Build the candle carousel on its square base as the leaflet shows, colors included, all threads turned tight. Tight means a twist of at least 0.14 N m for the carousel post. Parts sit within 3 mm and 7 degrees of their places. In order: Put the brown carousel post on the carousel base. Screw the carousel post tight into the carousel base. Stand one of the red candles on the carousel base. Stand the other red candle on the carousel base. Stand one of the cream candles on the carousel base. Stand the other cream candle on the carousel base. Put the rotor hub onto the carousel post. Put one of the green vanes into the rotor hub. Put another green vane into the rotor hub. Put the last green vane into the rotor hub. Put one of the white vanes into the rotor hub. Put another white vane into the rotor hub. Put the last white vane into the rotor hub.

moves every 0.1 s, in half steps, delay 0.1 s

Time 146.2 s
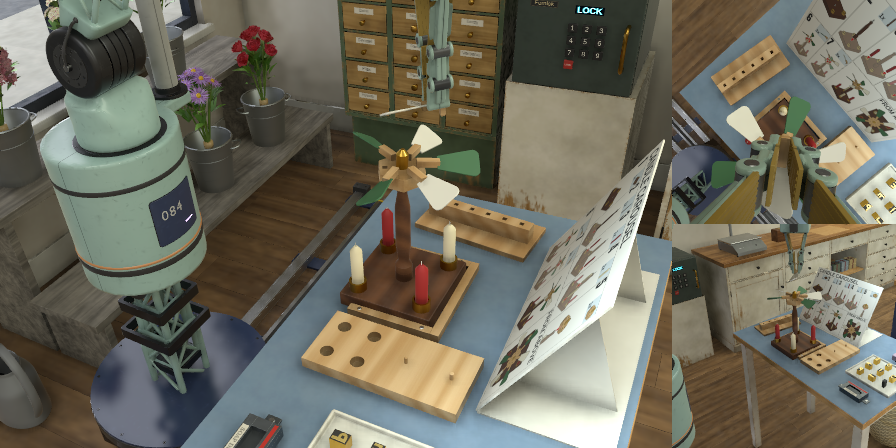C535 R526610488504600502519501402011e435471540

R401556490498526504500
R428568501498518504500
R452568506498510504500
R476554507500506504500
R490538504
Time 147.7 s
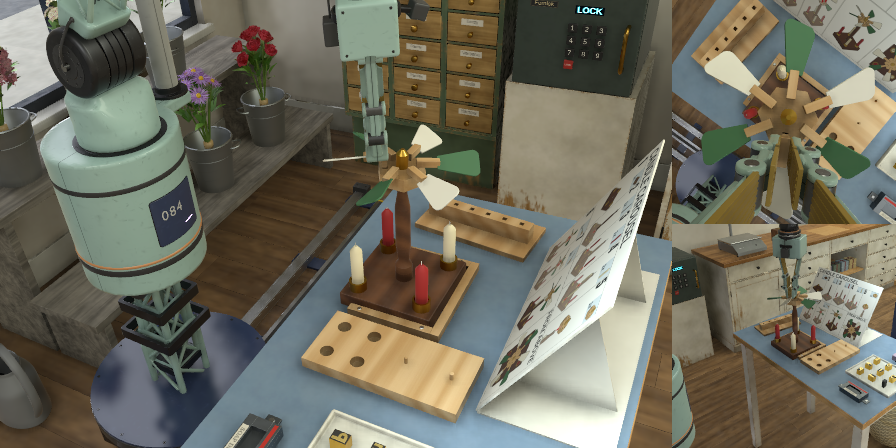C535 R506629486503600501501501400011e429469537

R500510500
R500512500
R500512500
R500512500
R500510500498500498500
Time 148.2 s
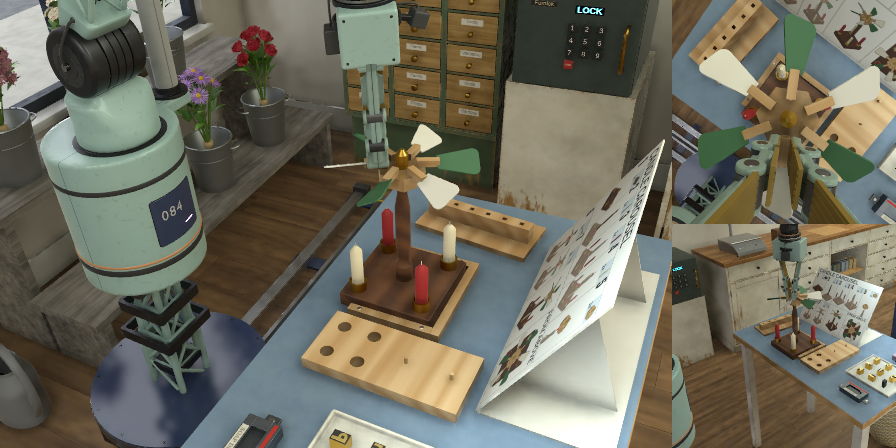C535 R506632486503600501501501400011e431470536

R500508500
R500502500
hold
hold
hold
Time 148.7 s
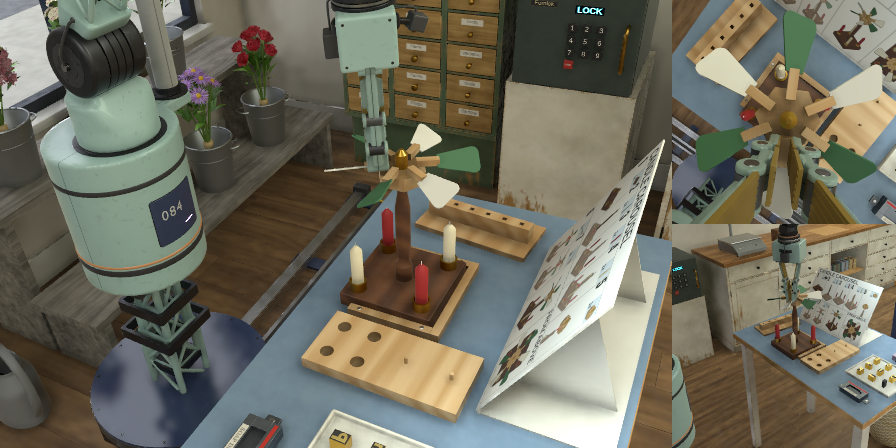C535 R506633486504600500501500400011e431470536

R500500500500500500510
R500500500500500500508
hold
hold
R500498500
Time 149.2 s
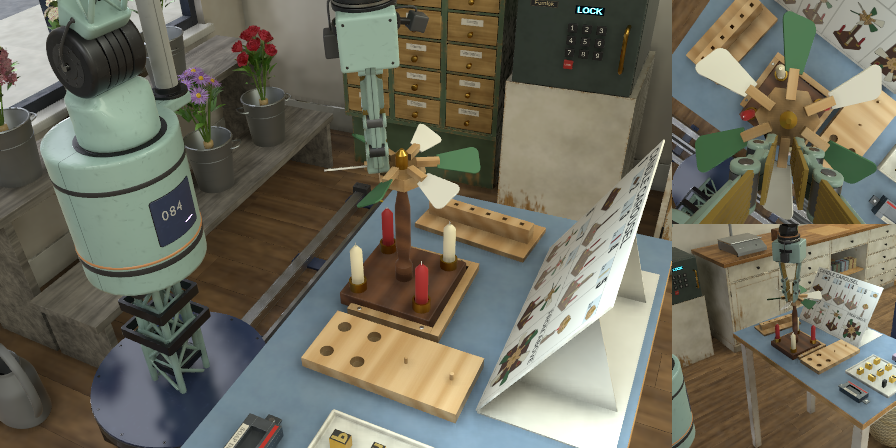C535 R506633486503600500501500400019e431470536

R500486500
R500470500
R498444502
R492428504500500502531
R477416515
